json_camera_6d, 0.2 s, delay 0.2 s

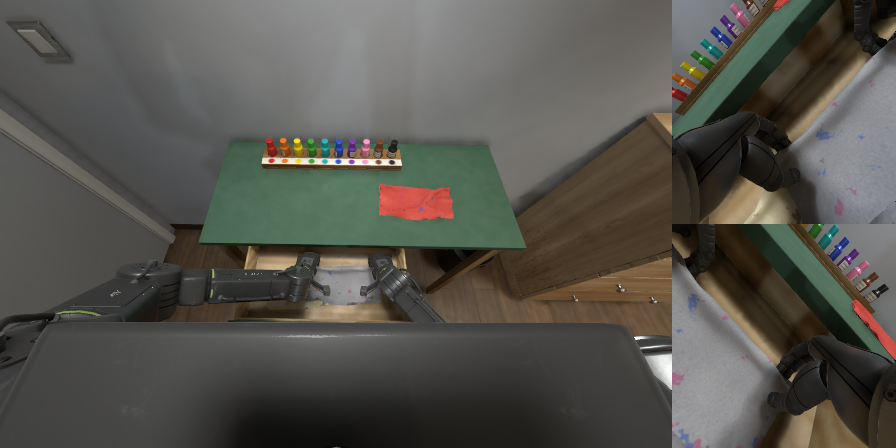R 125 154 809, 0 47 88, -13 -87 47, 26, tips 12 20 104, 20 59 106, 5 59 106, -9 34 55, -18 33 50. L -73 150 808, 0 47 88, -17 87 -46, 26, tips 12 -20 104, 20 -59 105, 5 -59 105, -8 -34 55, -18 -33 50. Base. Head 0 62. Camera 1493, 0 -47 -88
{"right": {"position": [0.125, 0.154, 0.809], "rotation": [-0.992, 0.112, -0.062, -0.128, -0.875, 0.468], "gripper": 0.026, "thumb": [0.012, 0.020, 0.104], "index": [0.020, 0.059, 0.106], "middle": [0.005, 0.059, 0.106], "ring": [-0.009, 0.034, 0.055], "little": [-0.018, 0.033, 0.050]}, "left": {"position": [-0.073, 0.150, 0.808], "rotation": [0.986, 0.148, -0.079, -0.168, 0.872, -0.460], "gripper": 0.026, "thumb": [0.012, -0.020, 0.104], "index": [0.020, -0.059, 0.105], "middle": [0.005, -0.059, 0.105], "ring": [-0.008, -0.034, 0.055], "little": [-0.018, -0.033, 0.050]}, "base": [0.000, 0.000, 0.000], "head": [0.002, 1.082]}

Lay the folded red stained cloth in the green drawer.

{"right": {"position": [0.122, 0.151, 0.777], "rotation": [-0.992, 0.113, -0.061, -0.128, -0.875, 0.468], "gripper": 0.026, "thumb": [0.012, 0.020, 0.104], "index": [0.020, 0.059, 0.105], "middle": [0.005, 0.059, 0.106], "ring": [-0.009, 0.034, 0.055], "little": [-0.018, 0.033, 0.050]}, "left": {"position": [-0.075, 0.147, 0.777], "rotation": [0.986, 0.148, -0.079, -0.168, 0.872, -0.460], "gripper": 0.027, "thumb": [0.012, -0.020, 0.104], "index": [0.020, -0.060, 0.105], "middle": [0.005, -0.059, 0.105], "ring": [-0.008, -0.034, 0.055], "little": [-0.018, -0.033, 0.049]}, "base": [0.000, 0.000, 0.000], "head": [0.001, 1.082]}
